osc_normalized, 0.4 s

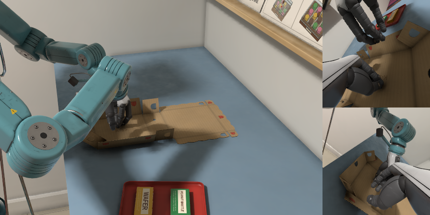R 424 -89 884, 2 0 -100, 12 99 0, 20, tips 15 29 124, 21 64 125, 4 64 125. L 458 13 815, 0 -1 -100, -65 76 -1, 0, tips 13 -45 123, 21 -48 125, 4 -48 124. Base. Camera 291 -1071 1475, 24 84 -48, 96 -27 0

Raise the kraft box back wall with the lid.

[0.428, -0.071, 0.032, -0.039, -0.331, 0.025, 0.59, 0.000, 0.000, 0.000, 0.000, 0.000, 0.000, 0.000, 0.000, 0.000, 0.000, 0.000, 0.000, 0.000, 0.000, 0.000, 1.00, 0.000, 0.000, 0.000, 0.000, 0.000, 0.000, 0.000, 0.000, 0.000, 0.000, 0.000, 0.000]
